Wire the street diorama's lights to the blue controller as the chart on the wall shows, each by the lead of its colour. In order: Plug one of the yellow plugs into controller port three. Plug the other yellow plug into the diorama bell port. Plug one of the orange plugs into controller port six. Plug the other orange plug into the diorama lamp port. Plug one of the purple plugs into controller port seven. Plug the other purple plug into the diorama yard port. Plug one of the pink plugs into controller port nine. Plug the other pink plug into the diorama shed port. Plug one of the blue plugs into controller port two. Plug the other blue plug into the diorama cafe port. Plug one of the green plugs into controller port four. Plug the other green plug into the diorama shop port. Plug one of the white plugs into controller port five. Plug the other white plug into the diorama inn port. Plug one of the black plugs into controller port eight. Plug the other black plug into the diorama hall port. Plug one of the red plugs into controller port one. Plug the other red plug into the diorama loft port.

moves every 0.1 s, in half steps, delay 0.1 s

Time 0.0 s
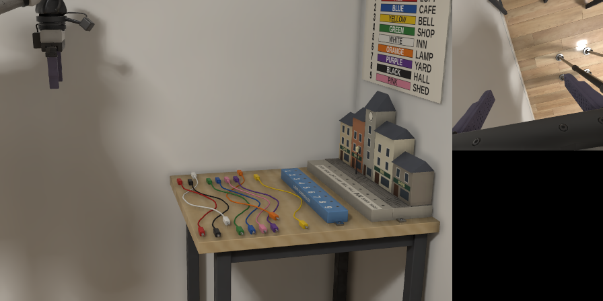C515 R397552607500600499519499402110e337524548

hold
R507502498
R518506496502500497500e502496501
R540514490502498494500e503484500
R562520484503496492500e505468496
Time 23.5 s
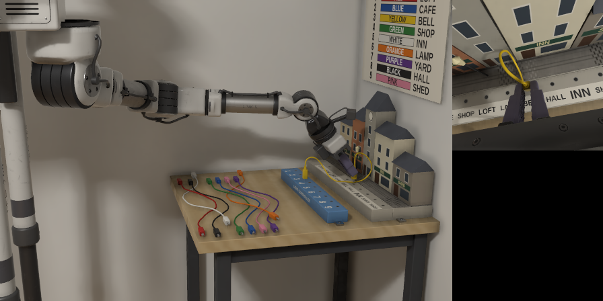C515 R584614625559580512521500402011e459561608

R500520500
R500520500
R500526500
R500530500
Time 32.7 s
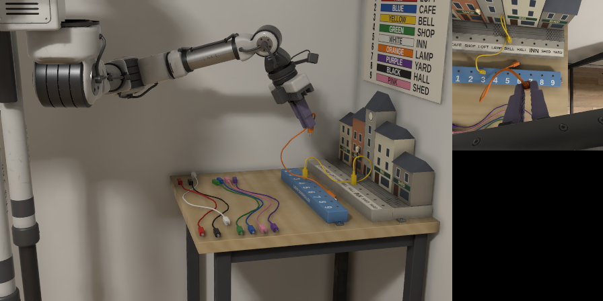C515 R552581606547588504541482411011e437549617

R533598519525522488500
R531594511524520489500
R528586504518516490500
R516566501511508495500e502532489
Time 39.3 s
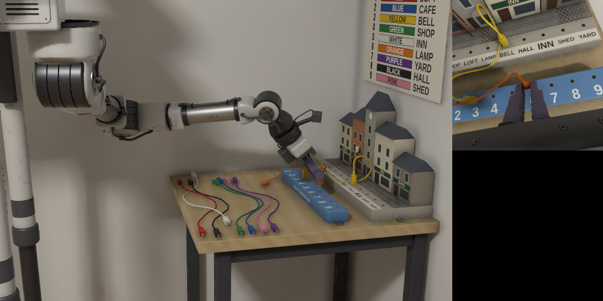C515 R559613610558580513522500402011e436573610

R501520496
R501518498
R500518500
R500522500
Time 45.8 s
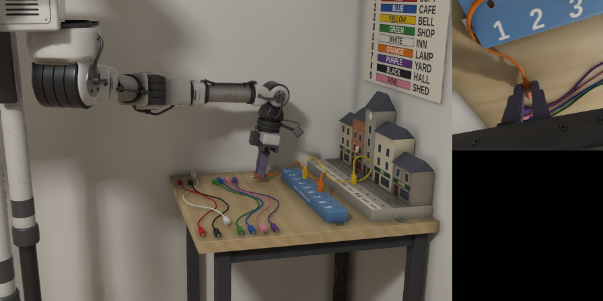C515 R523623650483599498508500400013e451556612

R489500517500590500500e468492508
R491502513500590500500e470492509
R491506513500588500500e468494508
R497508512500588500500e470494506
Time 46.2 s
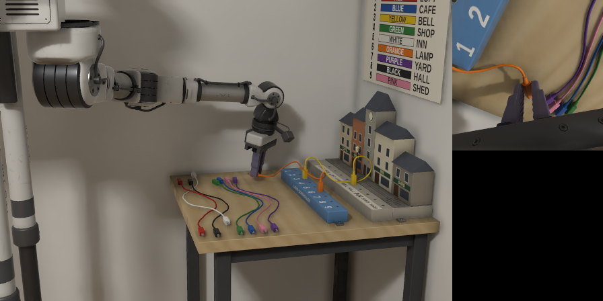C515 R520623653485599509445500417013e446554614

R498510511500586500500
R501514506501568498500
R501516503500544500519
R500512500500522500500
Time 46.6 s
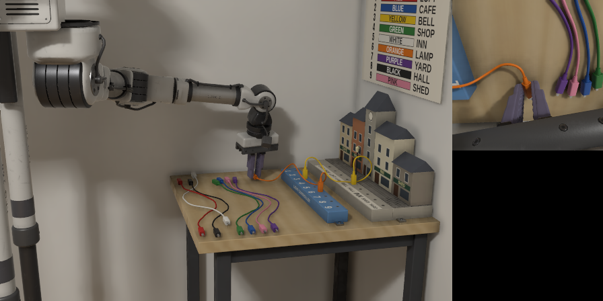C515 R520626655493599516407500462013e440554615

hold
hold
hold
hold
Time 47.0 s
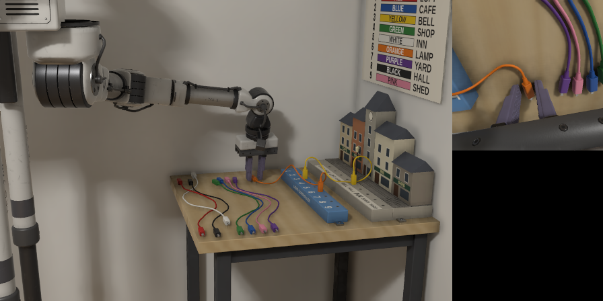C515 R520627655495599516404500472030e439555615

R500498500503500502500
R500490500517500507500
R501482498532500509500
R501480498544500512500e508472503
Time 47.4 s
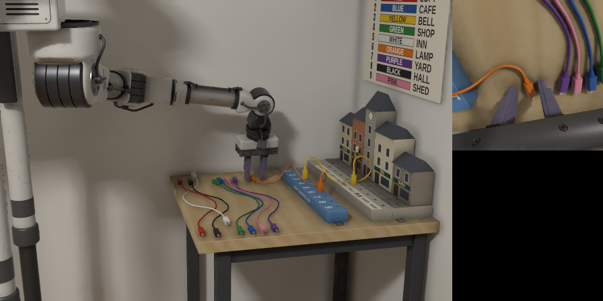C515 R520626655493597521404499472032e439554616

R502480501549500513500e521470502
R502482501551500514500e527474499
R499482502549498516500
R499482502549498516500
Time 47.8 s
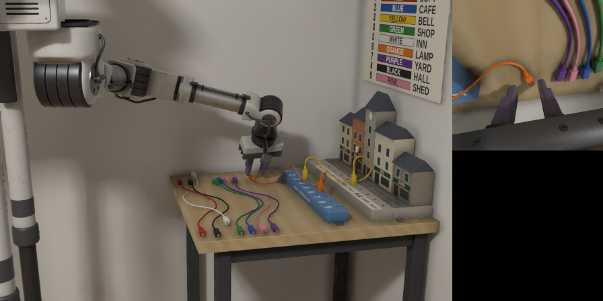C515 R520622655485583553404500472032e442548616

R499484502548500515500
R500490500529500510500
hold
R499500502502500501500
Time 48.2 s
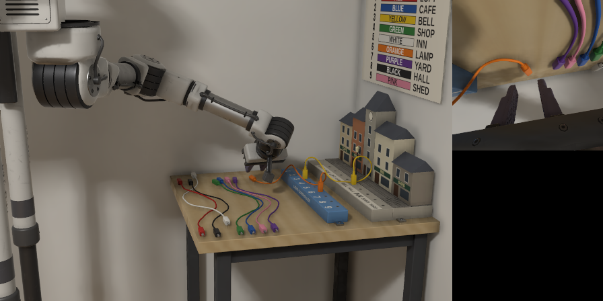C515 R520619656477561576404500472032e450547614

hold
hold
R498512499500494500491
R496520499498490499500
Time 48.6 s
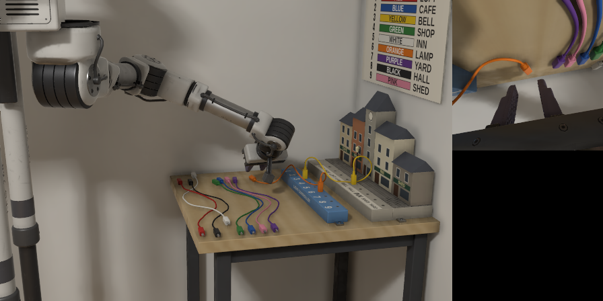C515 R519619656477560577404500472032e450547614

R496526499498488499500
R497524501500488500500
R497524501500492500500
R499522502
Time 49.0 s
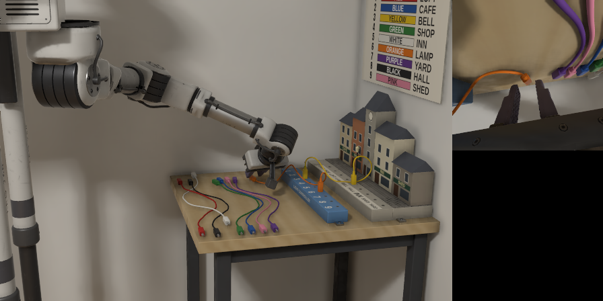C515 R519624656471561574407500464023e453551613

R500514500
hold
R500502500500500500477
hold
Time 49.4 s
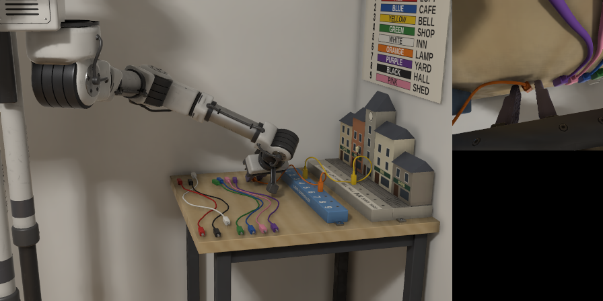C515 R518626656470561574407500463023e454553612

hold
hold
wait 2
R503470499497496493500
R508436496493490486500e483462511
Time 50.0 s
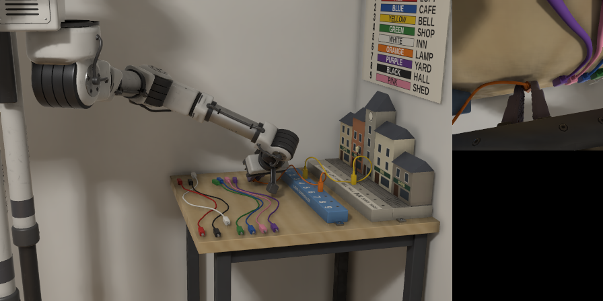C515 R518626656470560574407500462012e454553612

R518410480486480474500e481456511
R529404459480474465500e485464509
R539410444479470460500e487476506
R542416439479470460500e493484503
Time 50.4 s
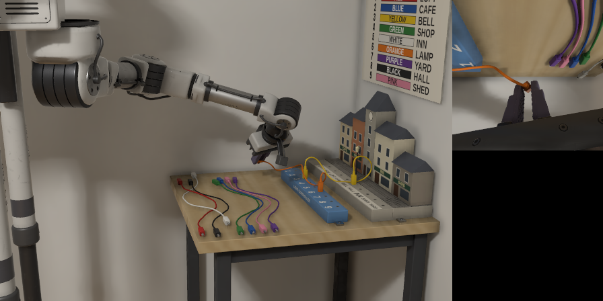C515 R522610651473572564414512450012e450545614

R543418438479470460500e502486501
R548422441479470460500e503478499
R563432451477470459500e519472496
R581444465477470459500e530480491
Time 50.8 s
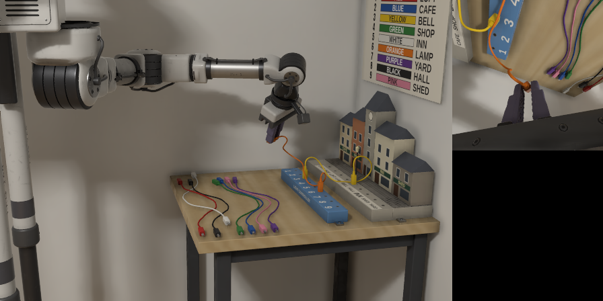C515 R532592638486588546434526430012e450541615

R595460483479470460500e543500485
R602472498479470460500e548510481
R605480504480470458500e549514480
R604478506480470458500e549518477
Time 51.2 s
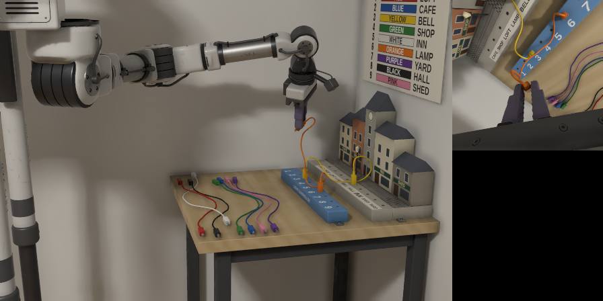C515 R551583633505596529461529413012e459540611

R602480505480470458500
R598492507478470457500
R585524508481470456500
R563560510481470456500
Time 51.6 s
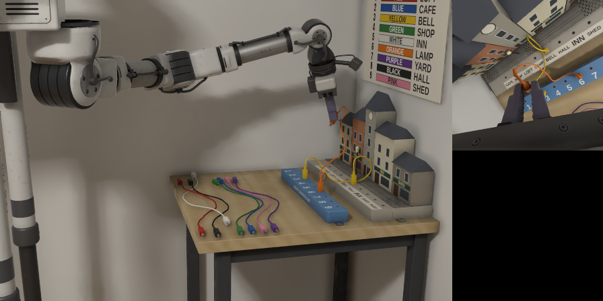C515 R573579634529594517490521403012e470543606

R534588510481470456500
R511602512481472459500e445602504
R502606508485480471500e454588496
R501598503493490486500e474566488
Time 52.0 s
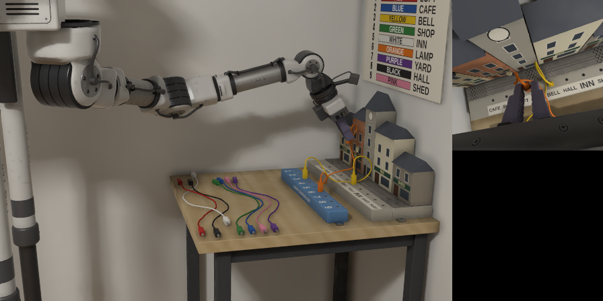C515 R582595635553584513516505401012e465561606

R503576499497496493500e492542487
R502550501
R499524502
hold
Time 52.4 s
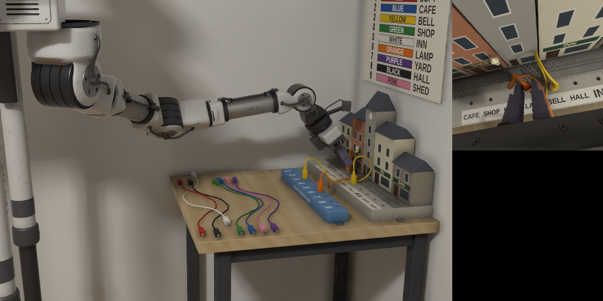C515 R583612636559580512521500402012e462571603

hold
hold
R498506496
R496512495
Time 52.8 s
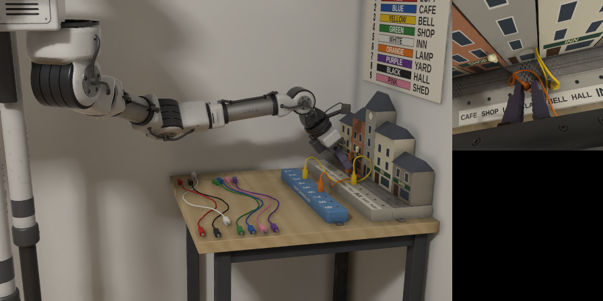C515 R582613636559580513521500402012e461572603

R496516495
R498518499
R500520500
R500522500
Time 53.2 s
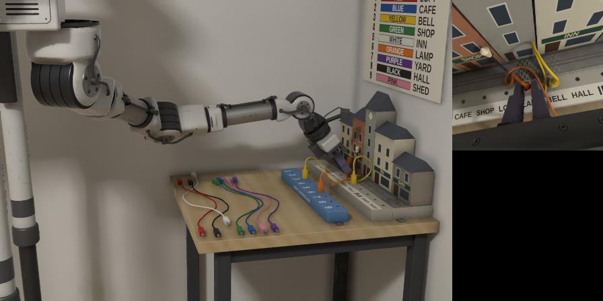C515 R582616635559580513521500402012e461574603

R500526500
R500528500
R500528500
hold
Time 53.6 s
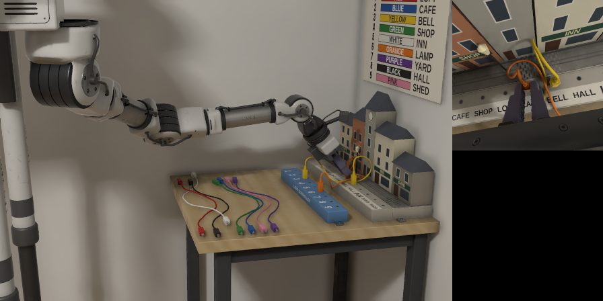C515 R582618635560579513521500402011e460575602

hold
R500510500
R500502500499500504510
R500500500
hold
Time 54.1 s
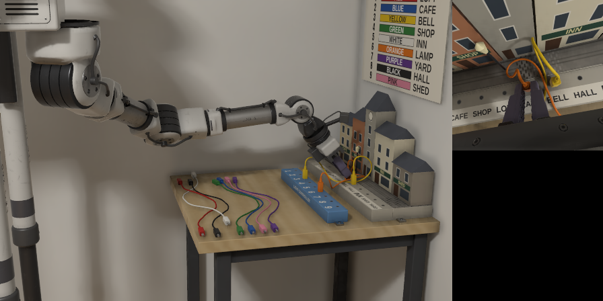C515 R582618635559580513521500402011e461575602

hold
R497494498
R482476495
R464454493499498502500
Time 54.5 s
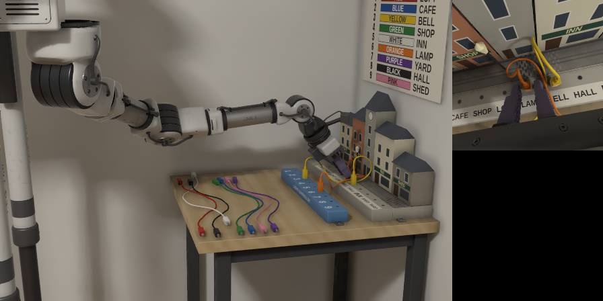C515 R582618635559580513521500402021e461575602

R450438489488490507500e466482523
R441434485476480515511e475468524
R431444481467474521500e481468521
R422458477462470525500e480476516
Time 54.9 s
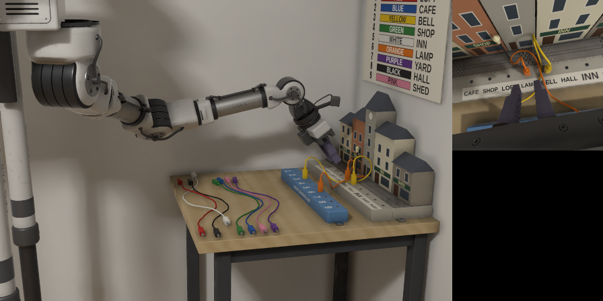C515 R572606633553584510529493404021e454572606

R416474471461468527500e478488512
R416488464459468526500e476500508
R428500450459470526500e480510501
R440508434459470526500e488516497
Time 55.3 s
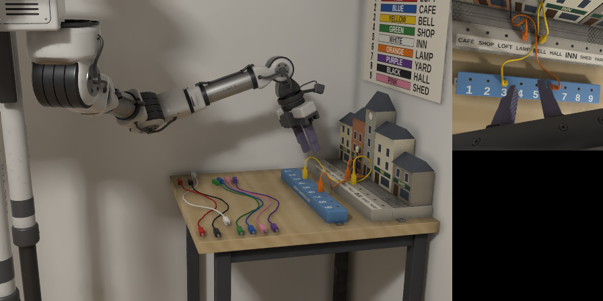C515 R555600627536593496552476418032e449569609

R453514422461468527500
R464518416461468527500
R469518413459468526500e502528487
R472518412459470526500e492516495
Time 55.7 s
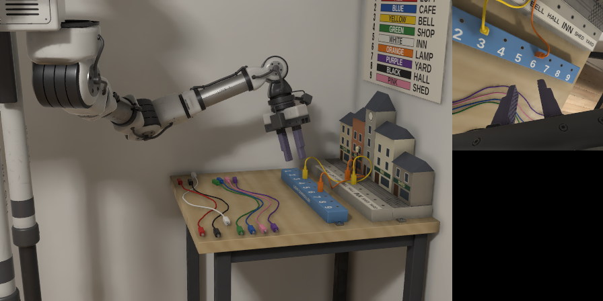C515 R544602611522594476574468441032e447574607

R471518414459470526500e485514497
R469518415459468526500e481516497
R471518416459468526500e476530489
R471518416459468526500e478546479
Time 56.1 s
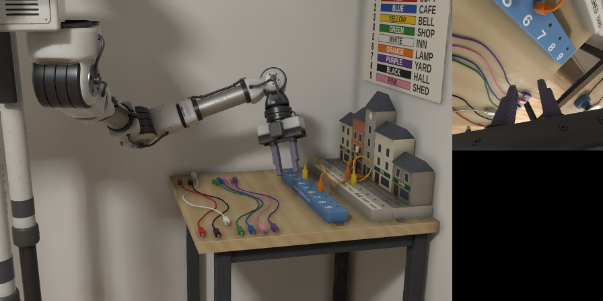C515 R537606593513587453591471470032e444578606

R472522419459470526500e475558469
R472528422460470524500e470564461
R475540429462470525500e468568455
R479546438463470524500e467566452
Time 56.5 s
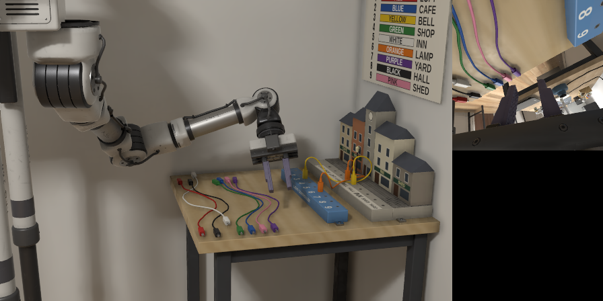C515 R531610575511572432599484500032e438590600

R485542454473478516500
R488530471485488509500
R494516484492496504500
hold
